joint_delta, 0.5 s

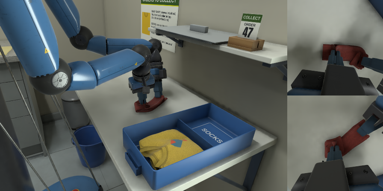R joints -30 5 91 10 -82 -66, 440 38 862, 12 26 -96, 99 8 14, 3. L joints -5 17 71 22 -86 -51, 536 92 850, 0 -38 -92, -81 -54 22, 4. Torso joints 777. Base. Camera 222 -693 1257, 26 86 -44, 96 -29 1

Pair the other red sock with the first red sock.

R500504488498508495501 L500500499500500500499 B500500500
